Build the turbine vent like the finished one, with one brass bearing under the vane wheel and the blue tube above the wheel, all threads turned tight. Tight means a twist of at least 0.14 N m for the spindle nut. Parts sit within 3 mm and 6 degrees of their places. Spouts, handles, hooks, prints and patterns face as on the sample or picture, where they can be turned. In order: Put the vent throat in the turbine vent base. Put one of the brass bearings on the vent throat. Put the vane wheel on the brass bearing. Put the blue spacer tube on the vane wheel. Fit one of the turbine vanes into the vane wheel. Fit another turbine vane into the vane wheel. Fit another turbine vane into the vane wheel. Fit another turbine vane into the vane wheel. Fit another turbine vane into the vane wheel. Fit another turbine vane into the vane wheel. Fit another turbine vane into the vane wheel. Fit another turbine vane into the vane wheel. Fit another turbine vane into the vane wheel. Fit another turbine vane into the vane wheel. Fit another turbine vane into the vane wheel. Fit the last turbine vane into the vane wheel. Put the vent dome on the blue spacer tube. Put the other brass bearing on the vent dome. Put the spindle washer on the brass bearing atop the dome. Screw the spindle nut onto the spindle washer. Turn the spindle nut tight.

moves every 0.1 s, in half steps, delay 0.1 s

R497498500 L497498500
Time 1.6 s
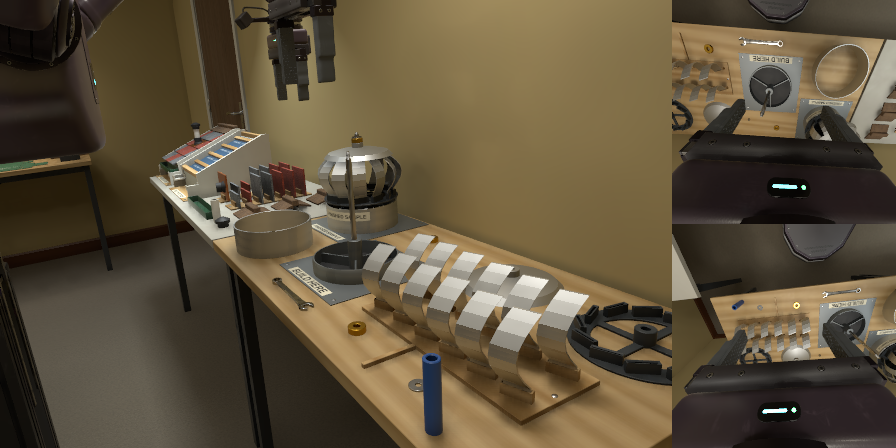C517 R491502420500600500455500590110e455429355 L477510514500600500455500590110e406429540

B502500500
L496500502 B509500501
B518499501
B526498502
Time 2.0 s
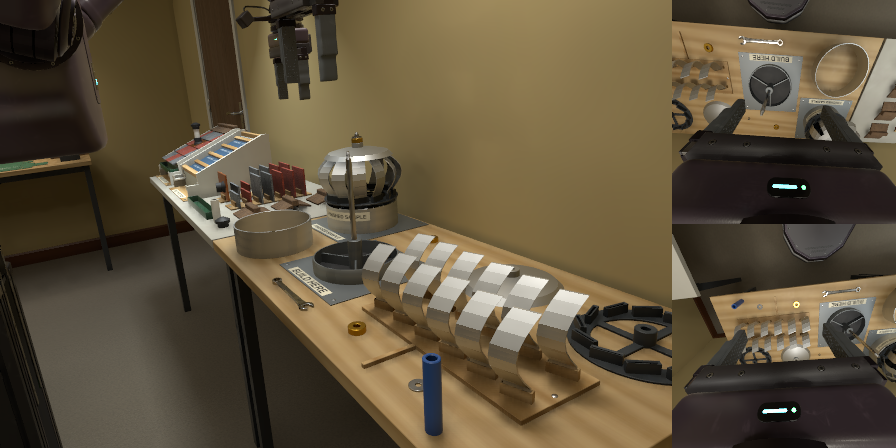C517 R493501421500600500455500589110e458429357 L479510516500600501455500589110e410429541

B533498502
B539499503
B543498503
B545498503
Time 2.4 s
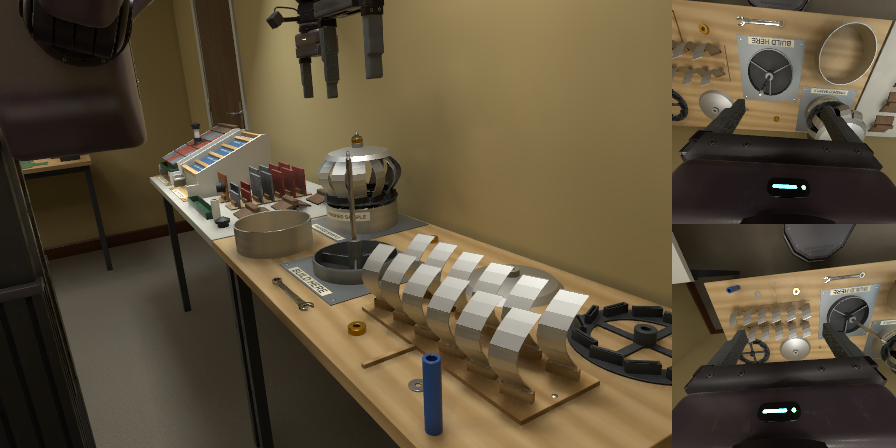C517 R510502429500600500455500589110e475429364 L495511524499600500455499589110e424429548

B545498503
B545498503
B542498503
B538498503
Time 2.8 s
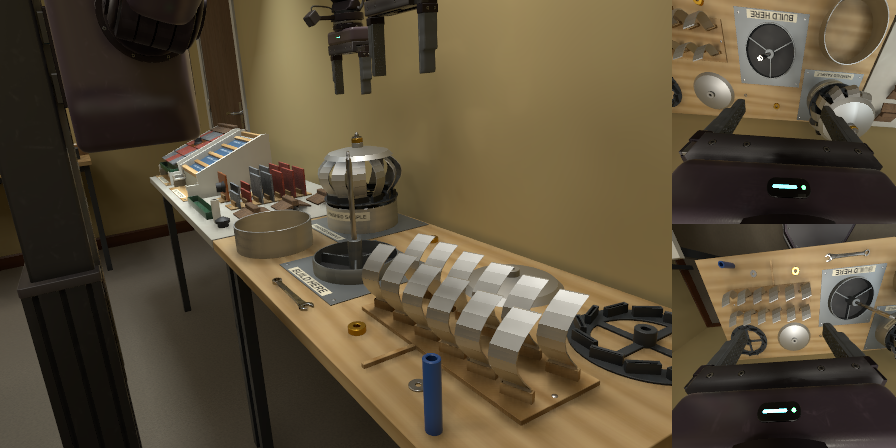C517 R528502439500600500454500589110e493429373 L512511533500600500454500589110e441429557

R494498501 B533499502
B527499502
B519499501
B510499501
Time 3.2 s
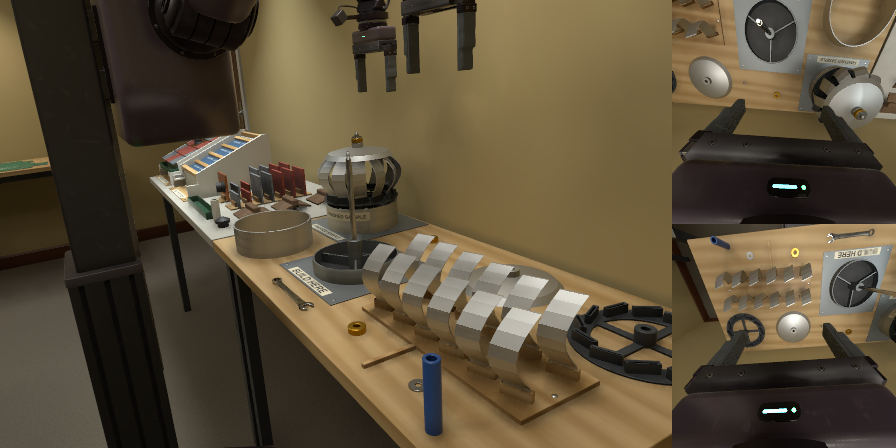C517 R540502445500600500453500588110e505429378 L523511539499600500453500588110e451429563

hold
hold
hold
L499500502
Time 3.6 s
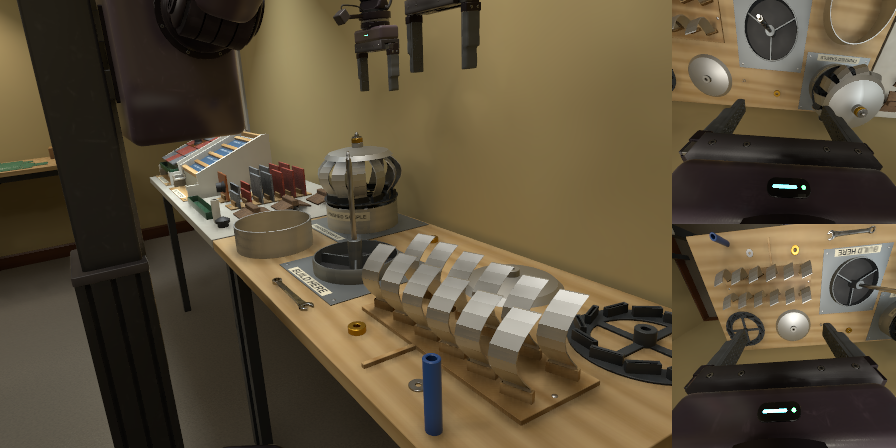C517 R539501445500600500453500588110e505429378 L522510539500600500453500588110e452429563

hold
hold
hold
hold
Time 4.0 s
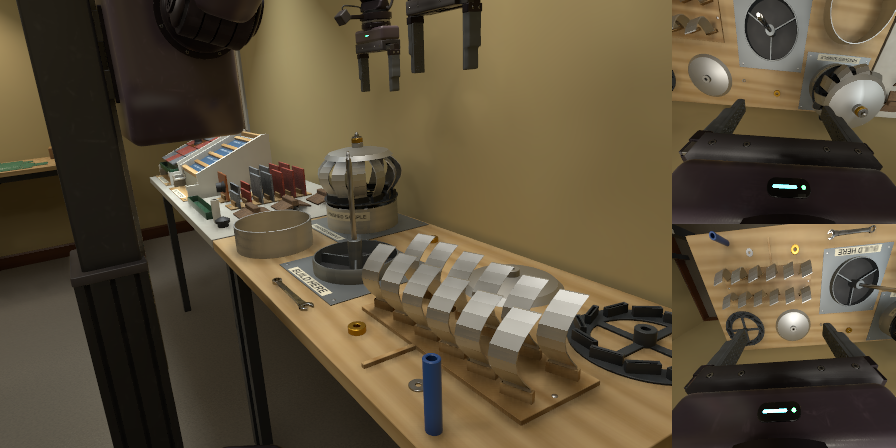C517 R540502445500600500453500588110e506429379 L523511539499600500453500588110e452429563

hold
L489508501500510500460
L481520505500522500460
L470538510500540500460
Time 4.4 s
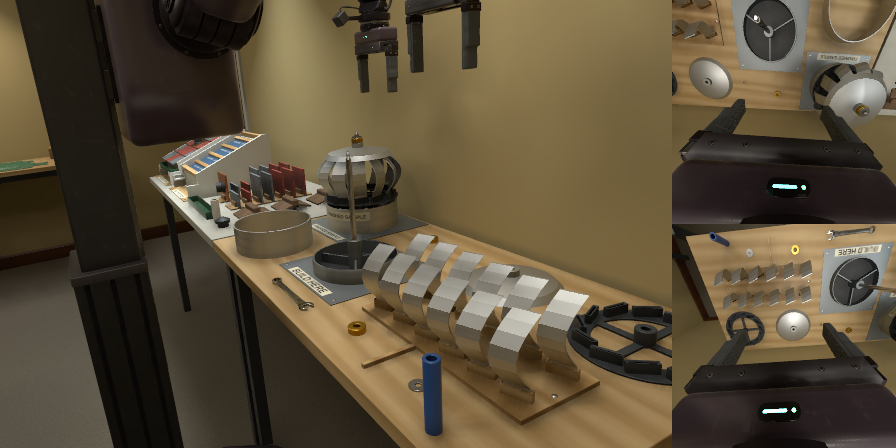C517 R540502445500600500453500588110e506429379 L521513539499600500460499592110e451430564

L459552511500558500500
L449562511498568499460e478510528
L446564511498570499460
L447562512500570500460
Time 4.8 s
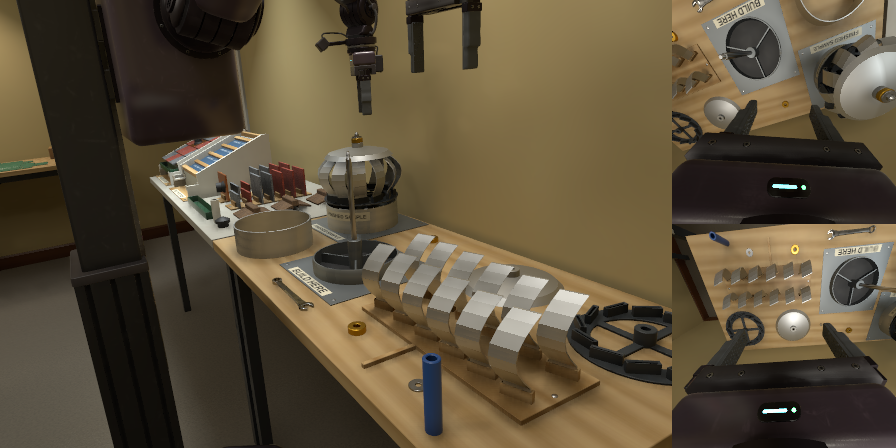C517 R540502445500600500453500588110e506429379 L512526542500600500508500600070e446432571

L449564511500572500460
L449564511500572500500e484530531
L449564511500572500500e485544539
L447566512500572500500e485550539
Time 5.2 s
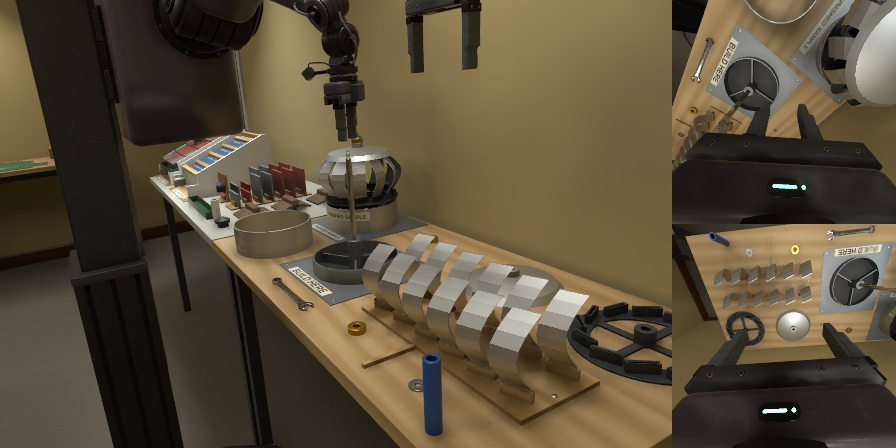C517 R540502445500600500453500588110e506429379 L501540544500600500560500580030e442439578

L447564512500572500500e483552538
L447564512500572500500e482556537
L449564511500572500500e480554532
L449566511500572500500e476554532
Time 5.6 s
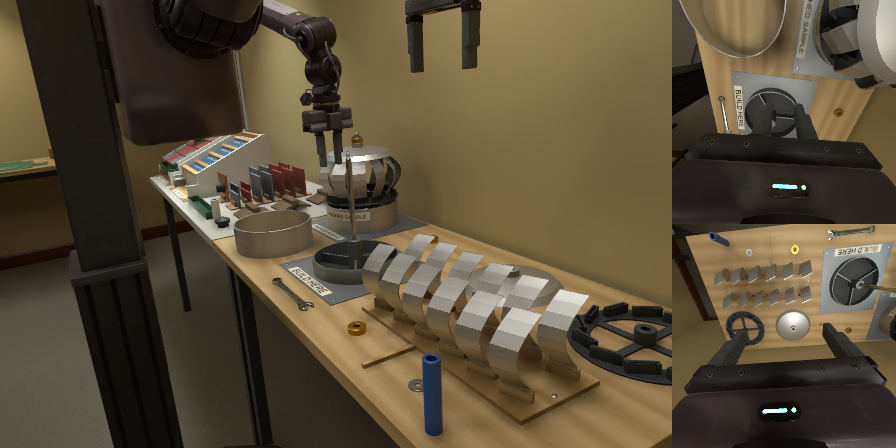C517 R540502445500600500453500588110e506429379 L490555547500600500593500537030e437450586

L449564511500572500500e471558531
L447564512501572498500e469566527
L449564511501572498500e462572526
L451562510500570500500e461562521
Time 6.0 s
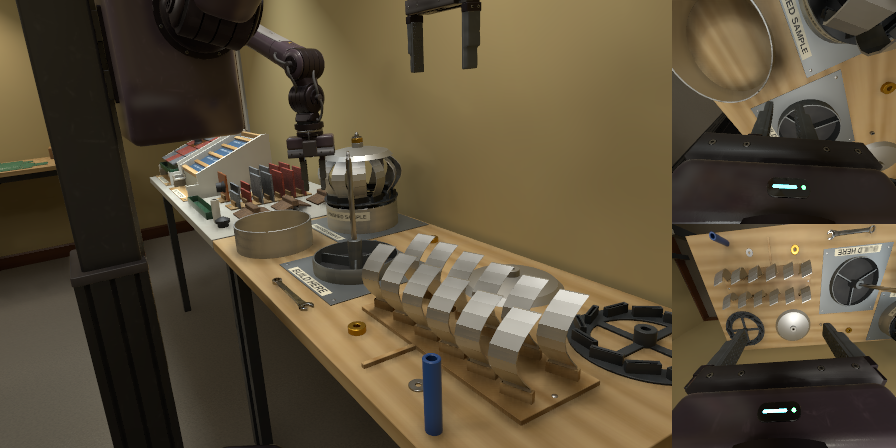C517 R540502445500600500453500588110e506429379 L479570549500600500599500483030e430465592

L454558510500564500500e461552515
L465542509500548500500e474534508
L479524504500530500500e488516503
L492510501501514498500
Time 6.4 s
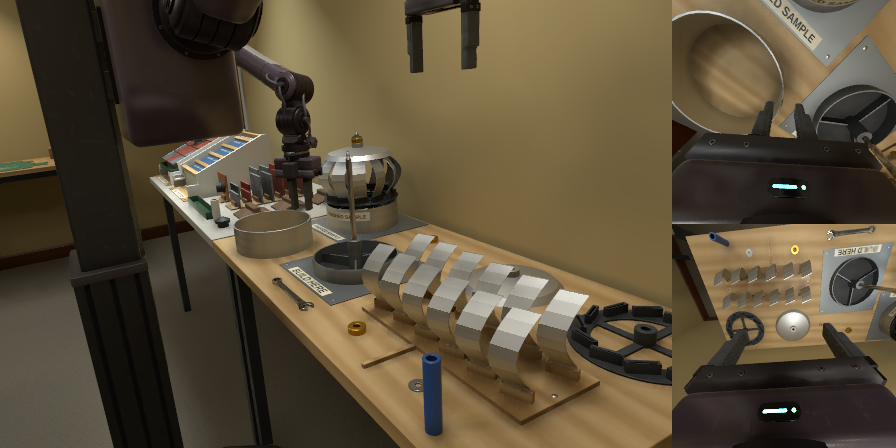C517 R539502445500600500453500588110e505430379 L471580551500600500586500448030e424473594

hold
R498500499 L498498499500500500500
hold
hold
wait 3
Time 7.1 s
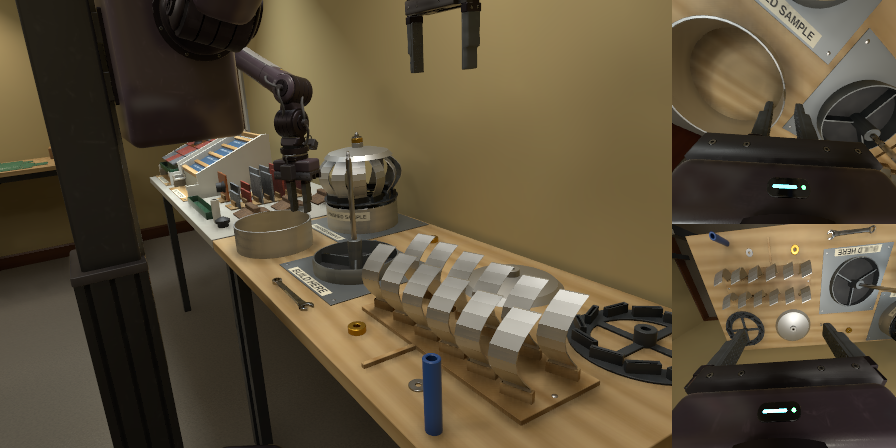C517 R540502445500600500453500588110e505429379 L471580551500600500585500447030e424473594

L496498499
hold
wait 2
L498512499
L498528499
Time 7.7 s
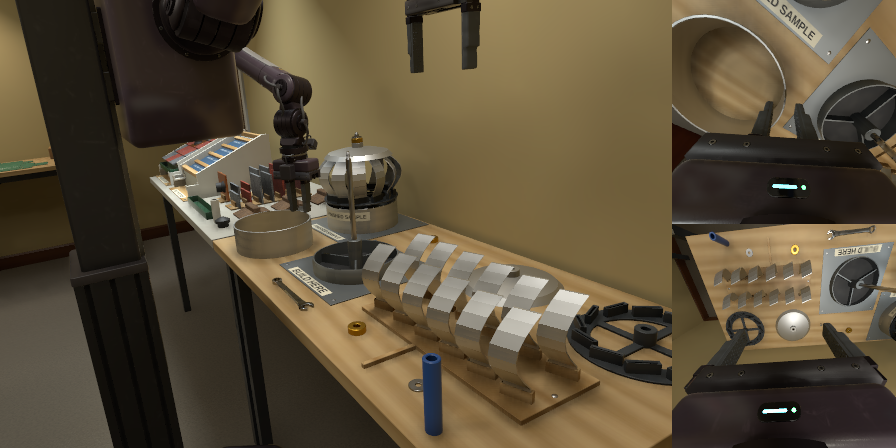C517 R540502445500600500453500588110e505429379 L471580551500600500585500447030e424473594

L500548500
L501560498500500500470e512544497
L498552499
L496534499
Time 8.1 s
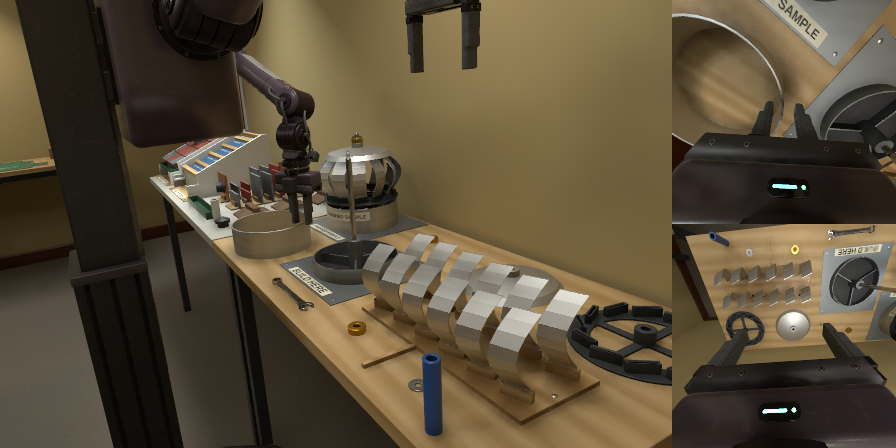C517 R540502445500600500453500588110e506429379 L471591551500600500585500447030e426481593

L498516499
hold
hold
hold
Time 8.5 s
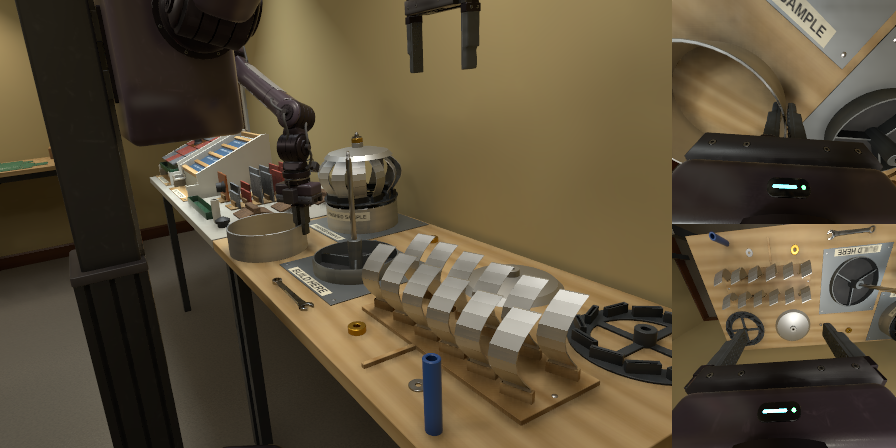C517 R540502445500600500453500588110e506429379 L471595551500600500585500447004e427482593

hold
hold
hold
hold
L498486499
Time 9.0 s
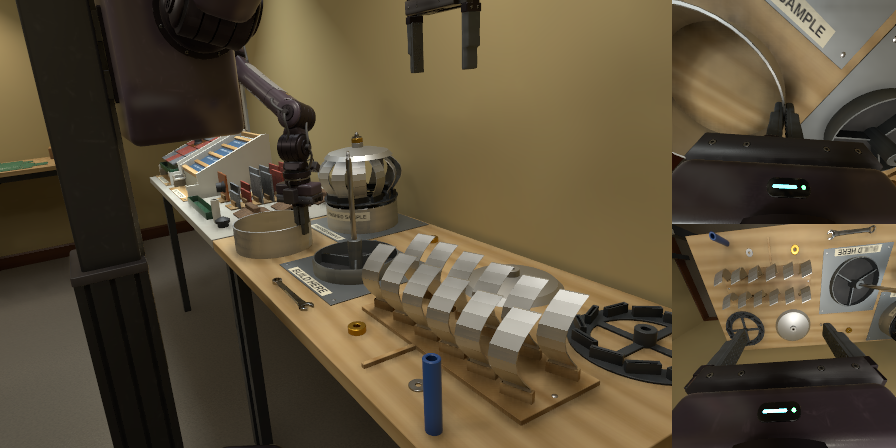C517 R540502445500600500453500588110e506429379 L471595551500600500585500447004e427482593

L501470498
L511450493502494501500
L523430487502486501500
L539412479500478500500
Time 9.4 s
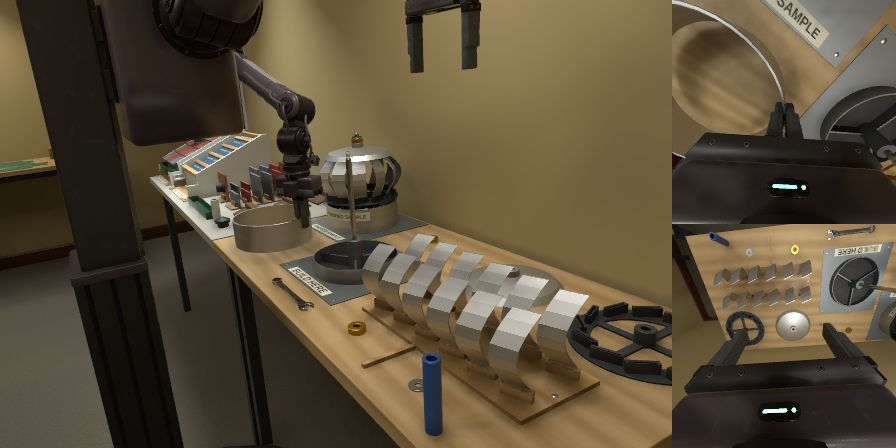C517 R539502445500600500453500588110e506429379 L473587550500600500587500450004e426478593

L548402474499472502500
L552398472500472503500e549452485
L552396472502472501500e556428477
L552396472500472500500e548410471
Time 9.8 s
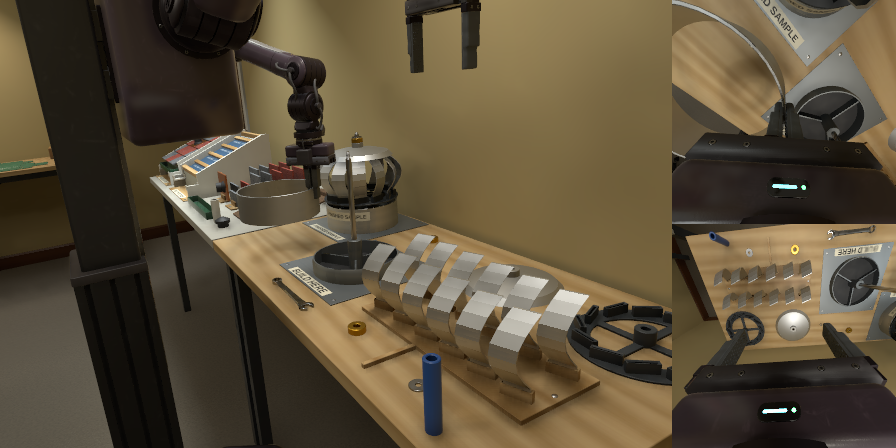C517 R540502445500600500453500588110e506429379 L484565545500600500595500469004e435467591

L552398472500470500500e544408463
L551398474500470500500e537406455
L549398472500472500500e531416453
L548402474500474500500e525426451
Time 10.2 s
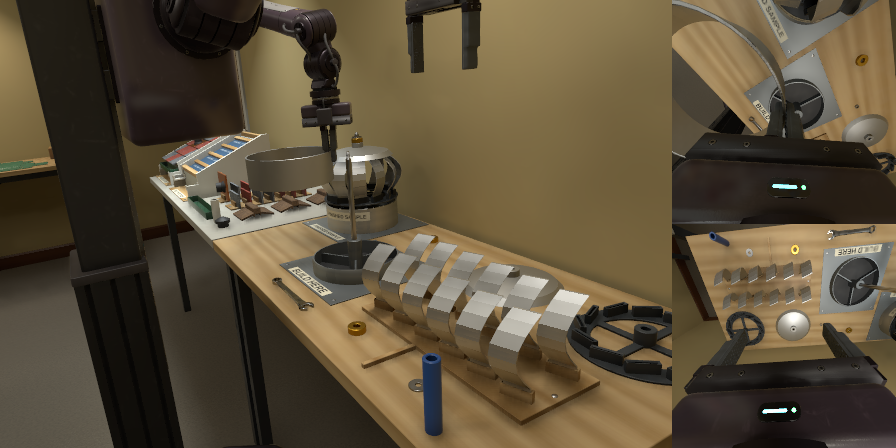C517 R540502445500600500453500588110e506429379 L496542539501600500600499492004e442447582

L547412476500474500500e522430449
L548436474500472500500e529446449
L548466474499472502500e540476455
L546506477499474502500e547504468
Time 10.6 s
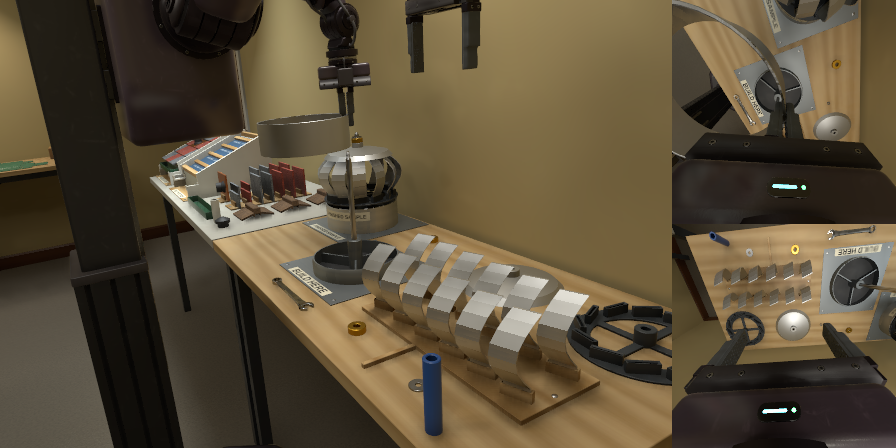C517 R540502445500600500453500588110e506429379 L507526533500600500599500513004e448435572

L540540481500478500500
L535570484500480500500
L533592483500480500500
L535602481500480500500
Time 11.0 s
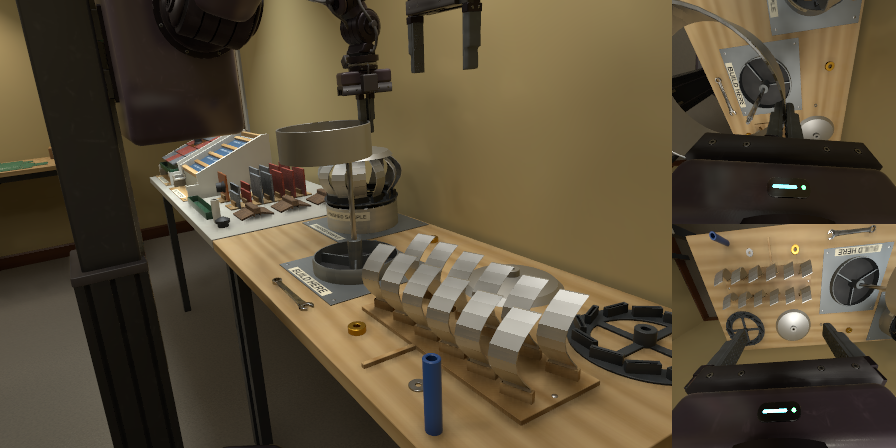C517 R540502445500600500453500588110e506429379 L517537528500600500595500531004e460444567

L533606480500480500500
L528610484499482502500
L521610489499486502500
L509600495500492500500
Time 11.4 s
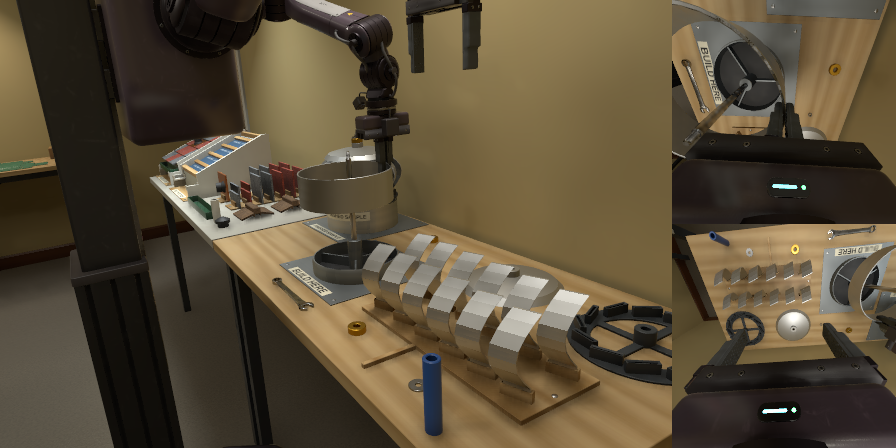C517 R540502445500600500453500588110e506429379 L524561524500600500589500545004e471460562

L498582499
L494556501
L496532502
L496514502
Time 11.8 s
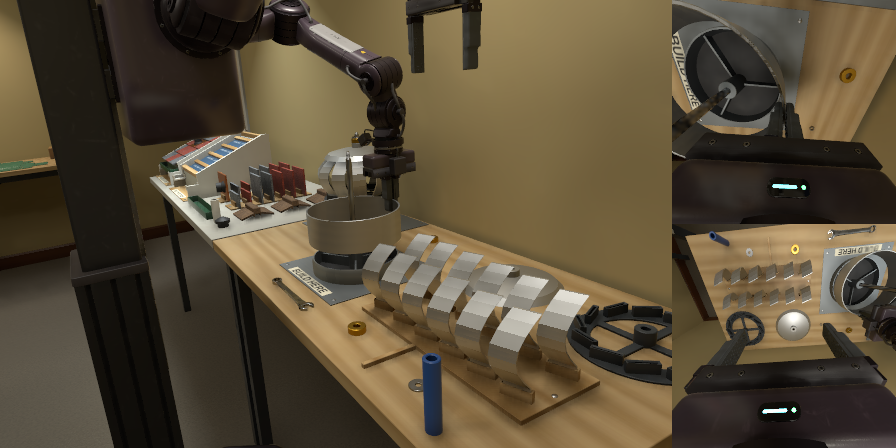C517 R540502445500600500453500588110e506429379 L525578524500600501589499546004e473469560

hold
hold
L497496500499500502500
hold
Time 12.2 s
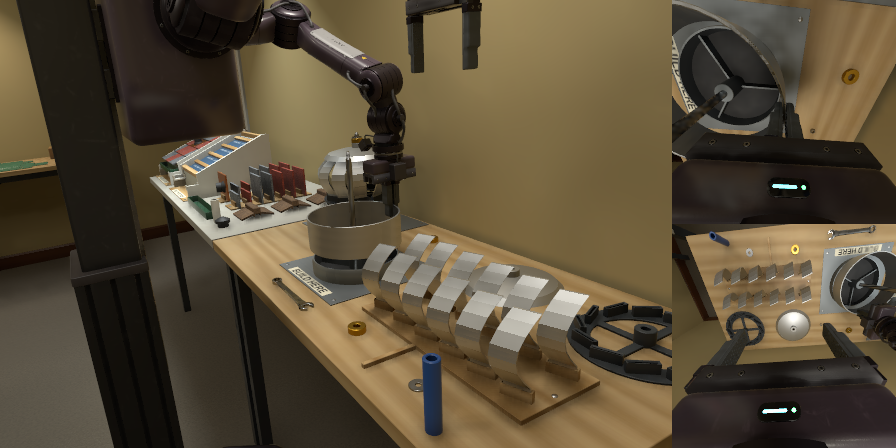C517 R540502445500600500453500588110e506429379 L525579524500600500589500546004e473469560

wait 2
L496498499
L494498501
L493498499
L494498501499500502500
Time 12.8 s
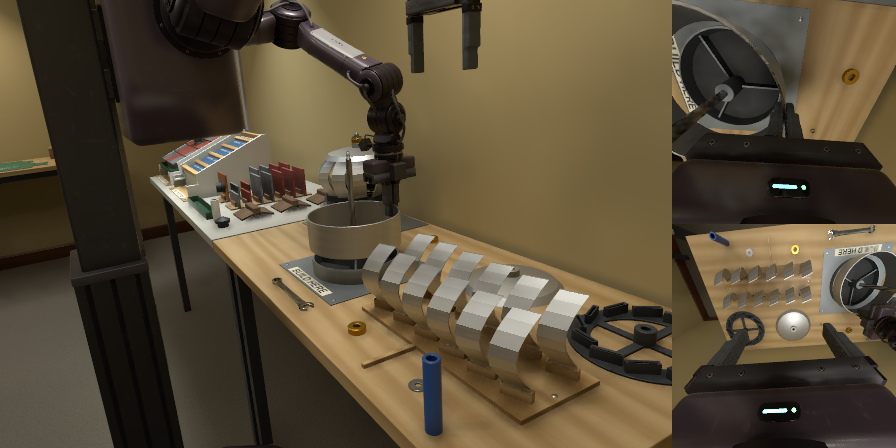C517 R540502445500600500453500588110e506429379 L525579524500600500589500546004e473469560

hold
hold
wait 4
L496508502
L496518502
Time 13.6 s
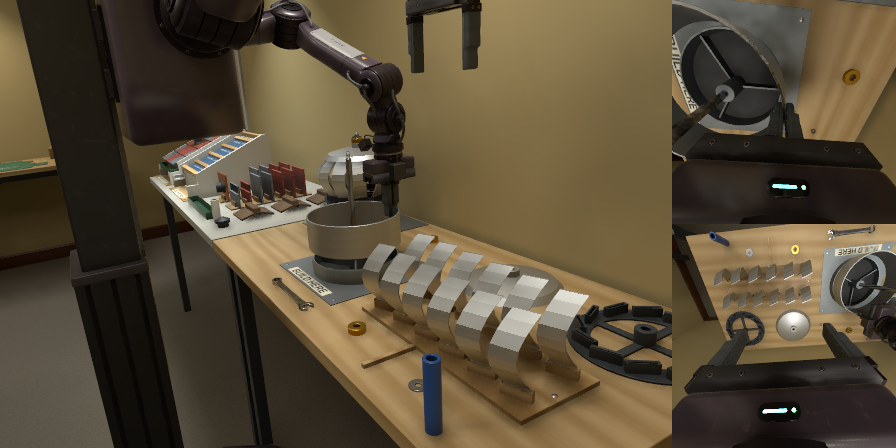C517 R540502445500600500453500588110e506429379 L525579524500600500589500546004e473470560

L496522502497500500500
Re504500505 L496522502e506512492
L496524502
L497522500
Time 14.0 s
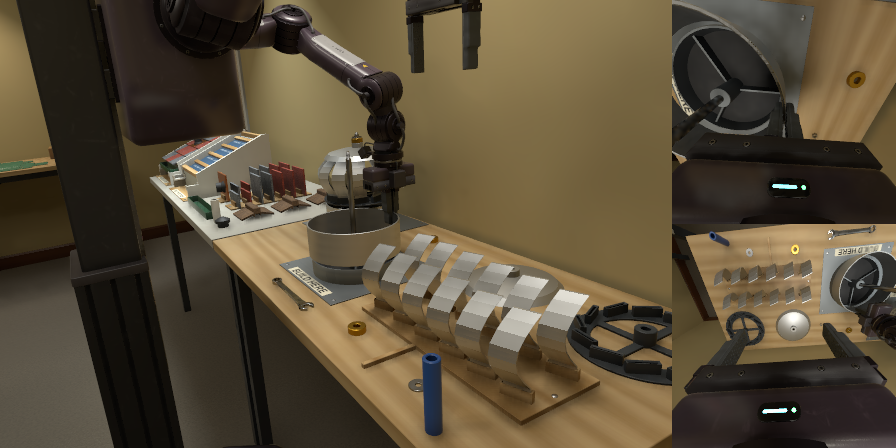C517 R540502445500600500453500588110e506429379 L525585524500600499589500547004e474473559

L497520500
L497520500
L497522500
L497520500
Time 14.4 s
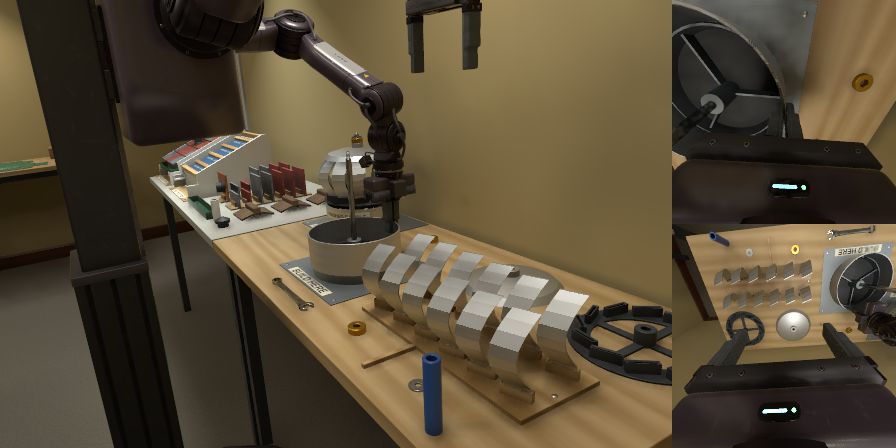C517 R540502445500600500453500588110e506429379 L525590524500600499589500546004e475476558

L497516500
L496512499
hold
hold
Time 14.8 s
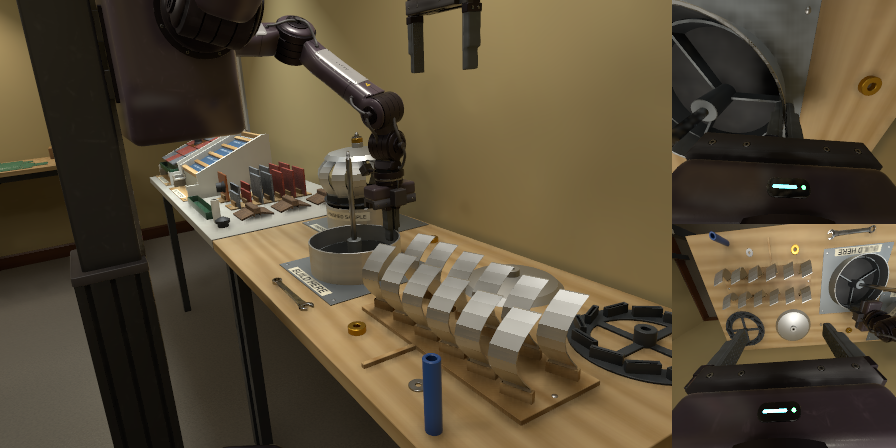C517 R540502445500600500453500588110e506429379 L525594524500600500589500546004e475478557

L497500500500500500518
hold
hold
hold
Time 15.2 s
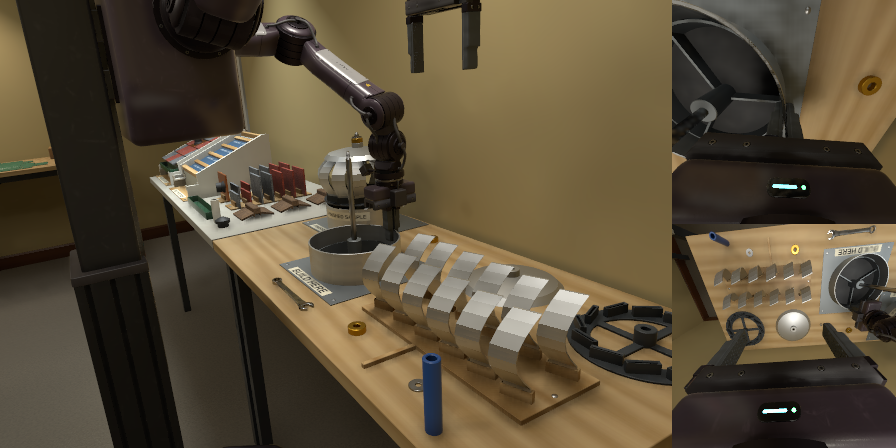C517 R540502445500600500453500588110e506429379 L525594524500600500589500546015e475479557

hold
hold
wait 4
L498498503
hold
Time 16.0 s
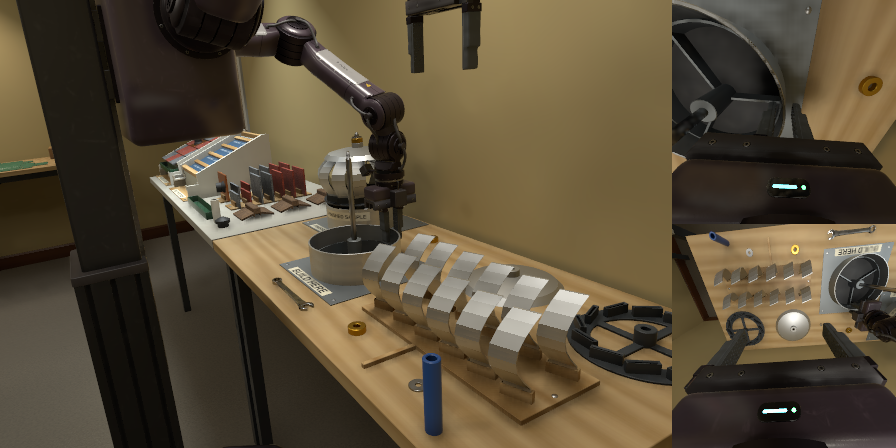C517 R540502445500600500453500588110e506429379 L525594524500600500589500546022e475479557

L499498502
hold
hold
R498506509501490498460 L497486500
R500516520504478498460 L496470502
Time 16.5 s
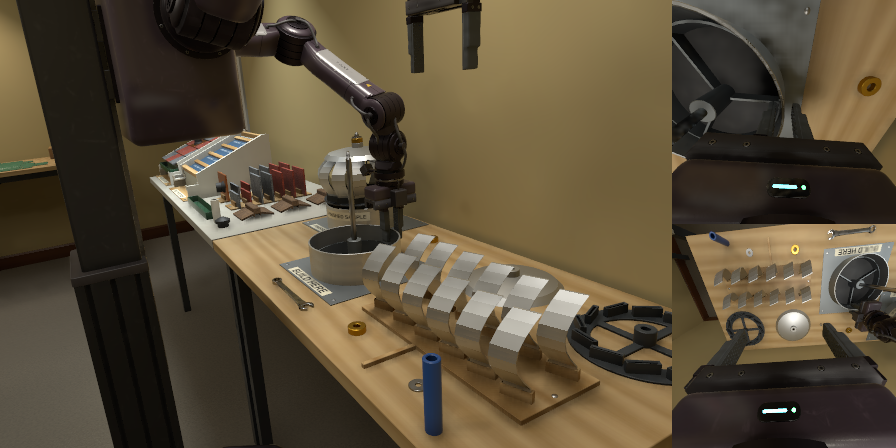C517 R540502446500600500451500587110e506429379 L525593524500600500589500546022e475478557

R500528536507460498460 L494446508
R502540550511446496500e532520517 L487428520e483450525
R503548558512438494460e539526518 L476422544e467442543
R505552562513432493467e541532519 L465424569e452444556
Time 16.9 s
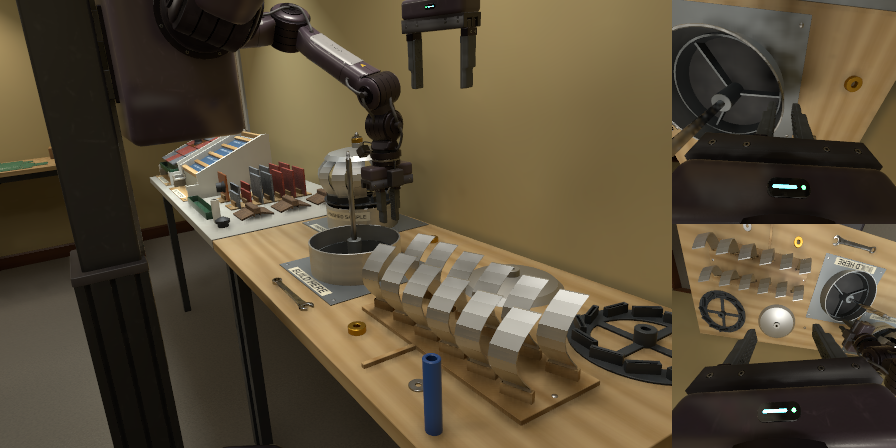C517 R541511455501600507422496562070e512433382 L522579529500600500589500546022e470468564

R504550564513432490500e538530522 L458422581e439444559
R504550564514432488500e540534523 L455420587e432446556
R503550561513432487500e542542525 L455420587e429448549
R505552559512432484500e540544526 L455422584e427454542
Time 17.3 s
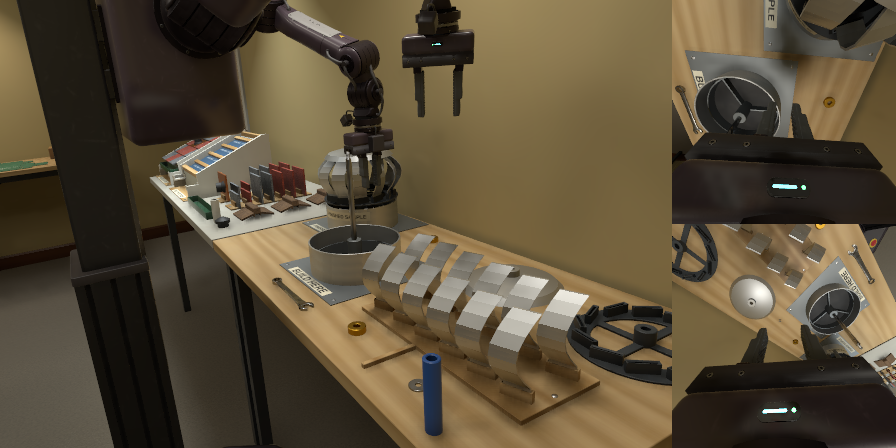C517 R543523470502598518401500514047e520441386 L513561548500600500589500547022e455455577

R506552561513434483500e535538530 L455422587e423460537
R506550561512434481500 L455428591e423466531
R505550559510434480500 L451442596e426476526
R505550562512434479500 L449454602e429484523
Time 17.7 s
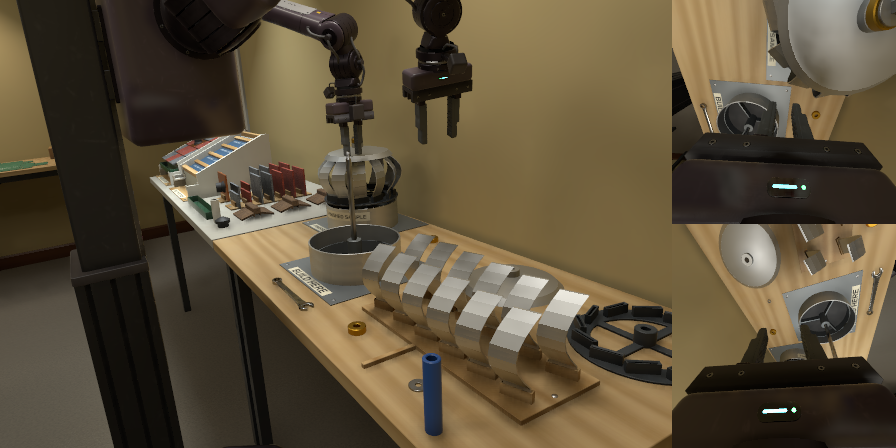C517 R544535483503596527408514464047e527446394 L504546568500600499589500546022e436447585

R505550562513434477500 L446462605e433492519
R507550559512436474500e526536538 L446466605e438496515
R507550559511438473500e525540540 L452472594e451498510
R506552558510436470500e522528547 L459476579e465500506
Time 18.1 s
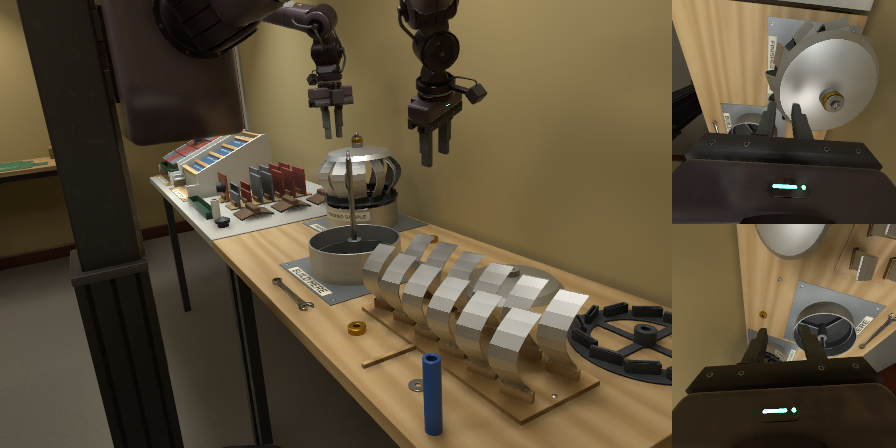C517 R546546497505593537440533427047e532452402 L493539591500600499589500546022e421446589

R506550558510436470500e519532545 L470482555e480500502
R507548559512438469500e520542543 L483488532e493498499
R509550557511440466500 L493494512
R509550557510440465500e513538548
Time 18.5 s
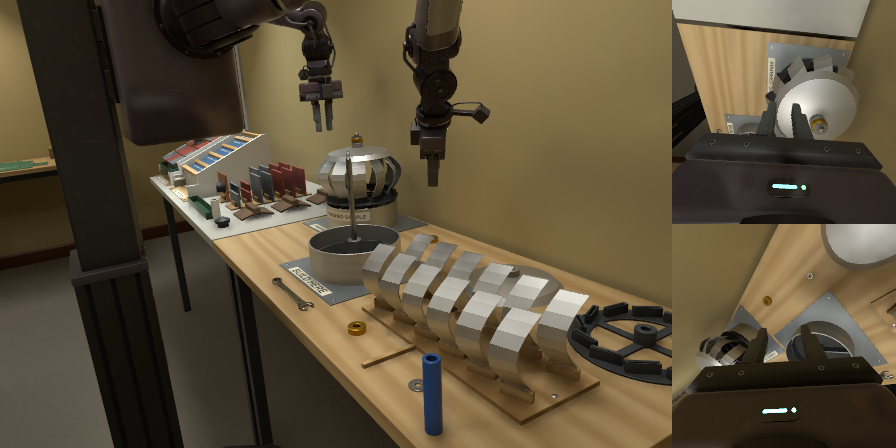C517 R547558511506588547490547413047e536460412 L488536600500600499589500546022e417446589

R509550557508440463500e512548547
R507550556509442462500e509554545
R506550558511442460500e505552549
R507548559509442459500e503554545
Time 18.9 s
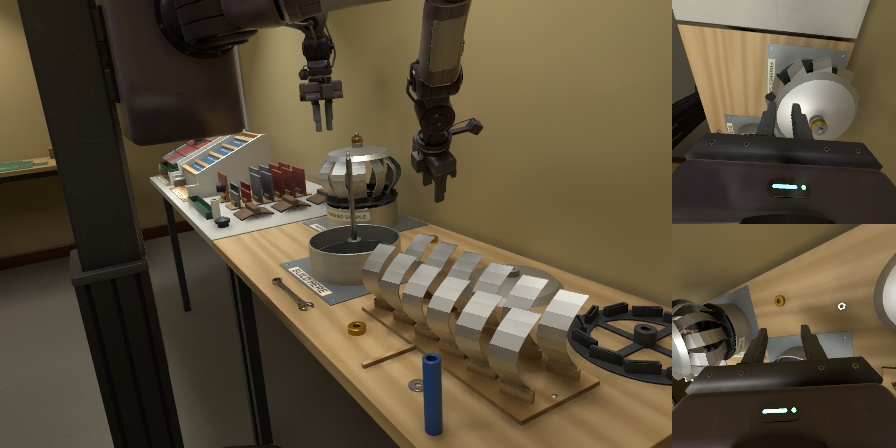C517 R549570524507583556542548423047e538470422 L488536600500600500589501547022e417446589

R507548559509444456500e499554550 Le510500500
R507550556509446456500e494554554
R507550556510446455500e490552553
R507550556508448453500e485558552
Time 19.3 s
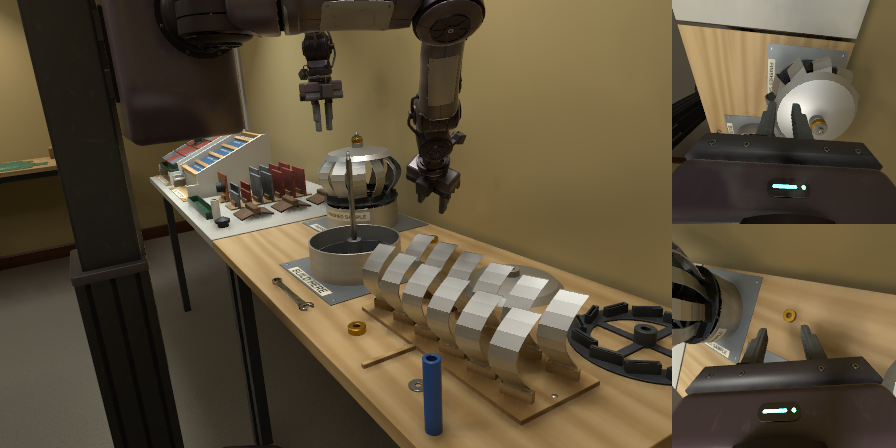C517 R551581537508576564582531453047e537482433 L488536600500600500589500547022e417446590

R507546556508452453500e481564551
R506540551507456455500e478556548
R506530535506466466500e479540540
R504518521503480480500e484528528
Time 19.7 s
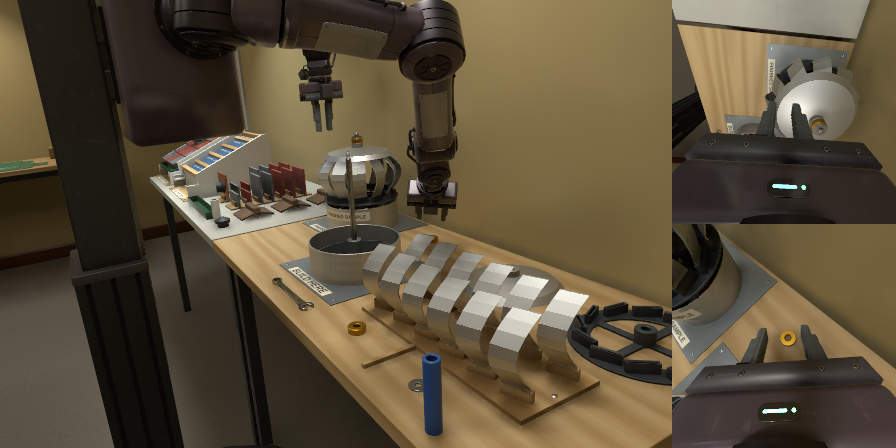C517 R552591549509571570599504483047e533493442 L488536600500600500589500547022e417447589

R501506508503492490500e490518513
Re496516502
hold
R500498497500500500500
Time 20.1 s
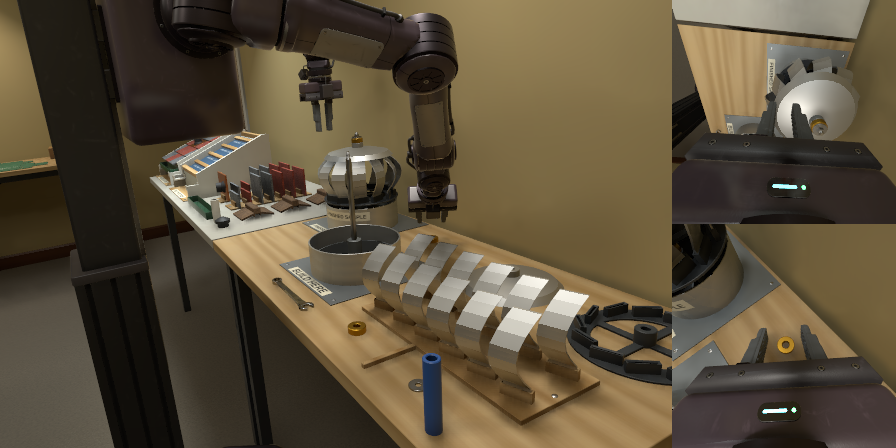C517 R552592550509569571599500487047e532495442 L488536600500600500589500547022e417446590

hold
hold
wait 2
R499496494
L498496493
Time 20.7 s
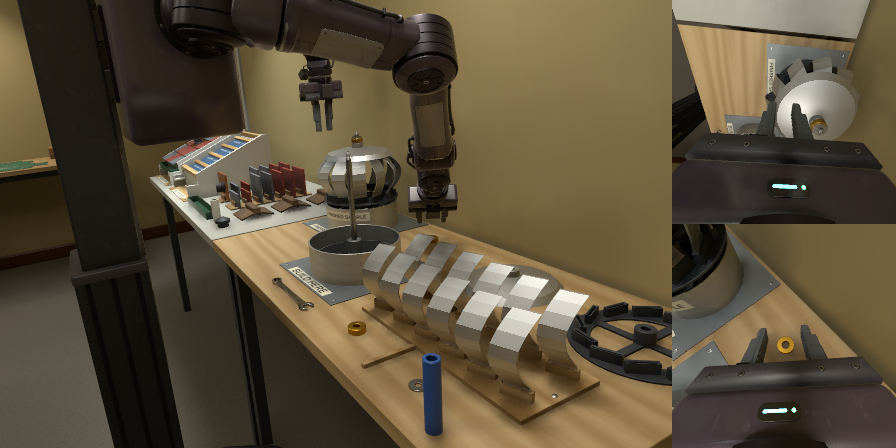C517 R552592550509569571599500487047e532495442 L488536600500600499589500547022e417446589

R498496496
hold
L500498497
hold
